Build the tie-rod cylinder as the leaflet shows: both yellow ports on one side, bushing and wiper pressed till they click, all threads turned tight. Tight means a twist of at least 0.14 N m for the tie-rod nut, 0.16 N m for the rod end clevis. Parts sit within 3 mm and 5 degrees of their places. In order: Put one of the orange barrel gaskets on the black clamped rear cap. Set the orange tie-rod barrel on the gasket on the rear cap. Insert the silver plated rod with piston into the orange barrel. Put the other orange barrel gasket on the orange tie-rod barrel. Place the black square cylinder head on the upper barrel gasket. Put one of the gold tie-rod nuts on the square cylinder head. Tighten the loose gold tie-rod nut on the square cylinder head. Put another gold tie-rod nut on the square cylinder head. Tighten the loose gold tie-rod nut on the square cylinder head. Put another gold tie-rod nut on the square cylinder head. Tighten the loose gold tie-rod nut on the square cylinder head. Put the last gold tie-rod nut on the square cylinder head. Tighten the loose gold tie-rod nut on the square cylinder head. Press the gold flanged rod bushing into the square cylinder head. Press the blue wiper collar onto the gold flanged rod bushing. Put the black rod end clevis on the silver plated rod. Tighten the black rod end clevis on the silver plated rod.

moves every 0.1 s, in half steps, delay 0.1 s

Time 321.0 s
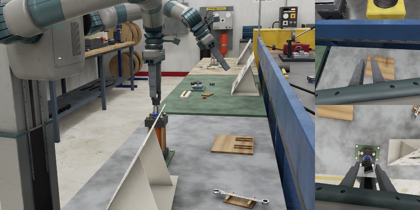C513 R499577609500600500481500402052e487480530 L578562665558582499499500400020e504490741

R497498497500374500500
R497498497500374500500
R497498500502374501500
R498498499500374500500e502516494
R497498500500374500500
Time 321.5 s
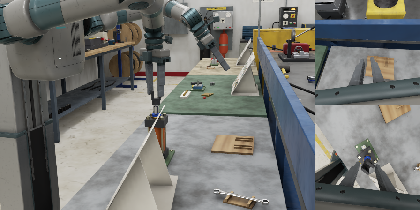C513 R499577609500600500571500429052e487484529 L578562665558582499499500400020e504491741

R496498499500374500500
R496498499500374500500
R497498497500374500500
R497498497500374500500
R496498499499374502500e503514500
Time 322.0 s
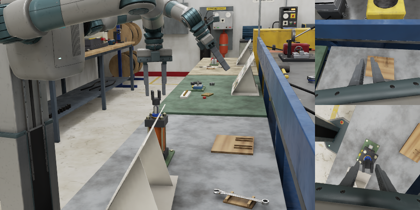C513 R499577609500600500598500520052e487488527 L578562665558582499499500400020e504490741

R497498500499374502500
R497498500500374500500
R497498500500374500500
R497498497500374500500
R497498497500380500500e502510501
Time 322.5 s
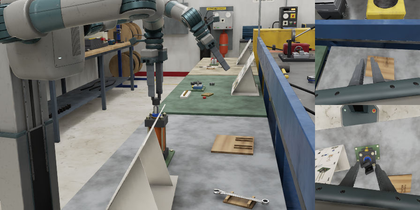C513 R499577609500600500538500592052e488491527 L578562665558582499499500400020e504490741

R497498497500418500500
R498498499500460500500
R497498500500488500500
R497498500500498500460
R496498499500500500460
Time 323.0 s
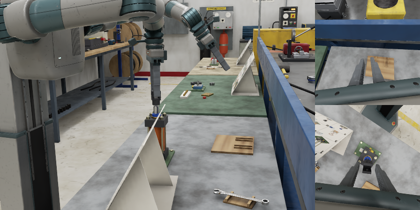C513 R499577609500600500483500599052e488492526 L578562665558582499499500400020e504490741

R497500497500500500466
hold
R497500497500508500500
R497500500500544500500
R497502500500586500500
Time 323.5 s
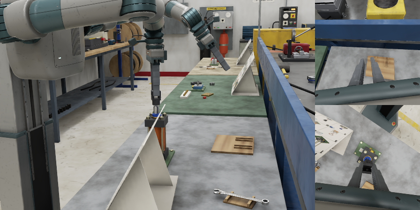C513 R499577609500600500484500599028e488492526 L578562665558582499499500400020e504490741

R496502499498614499500
R497502497500624500500e499488504
R497502497500626500500
R497502497500626500500
R497502497498628499500
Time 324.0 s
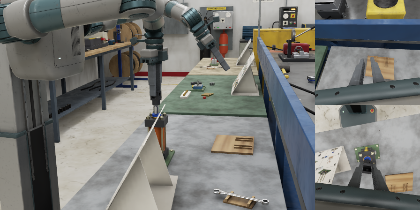C513 R499577609500600500559500581028e488490527 L578562665558582499499500400020e504491741

R497502497498628499500
R497502497498628499500
R497502497498628499500e501488508
R495502496500626500500
R495502496500626500500
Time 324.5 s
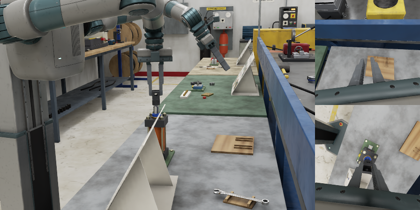C513 R500577609500600500600500495028e487488527 L578562665558582499499500400020e504490741

R494502498498626499500e499484510
R494502498500628500500
R496502499499628502500
R496502499499628502500e500482513
R494502498500628500500
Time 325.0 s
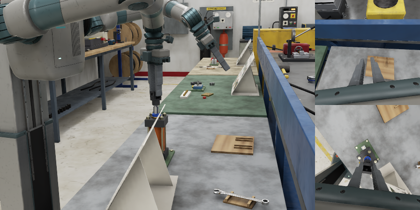C513 R500577609500600501552500414028e487484528 L578562665558582499499500400020e504490741

R494502498500628500500
R494502498500626500500
R496502499499626502500
R496502499500626500500e498478517
R496502499500628500500
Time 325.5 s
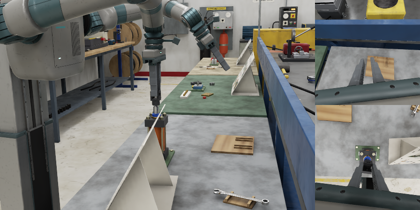C513 R500577609500600500458500409028e486479530 L578562665558582499499500400020e504490741

R494502500500628500500
R494502500500620500500
R494502500500584500500
R496502499
hold
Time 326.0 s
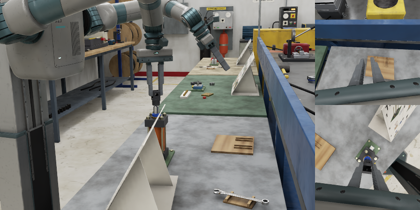C513 R499577609500600500403500477028e485473533 L578562665558582499499500400020e504490741

hold
hold
R496502499500500500524
hold
hold
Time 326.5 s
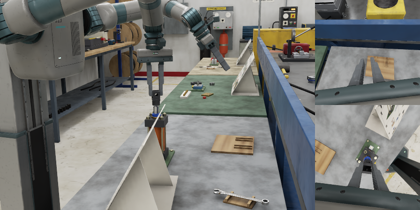C513 R499577609500600500402500483034e485473533 L578562665558582499499500400020e504490741

hold
R497498500500478500500
R497498500500436500500
R497498500500398500500
R497498497500380500500
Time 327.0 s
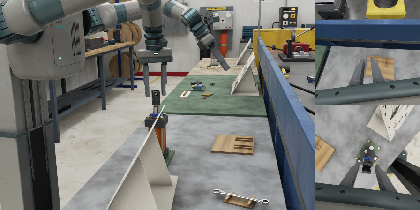C513 R499578609500600500405500468052e486474533 L578562665558582499499500400020e504490741

R497498497500376500500
R497498497500374500500e504522493
R496498499500374500500
R497498500500374500500
R497498500500374500500
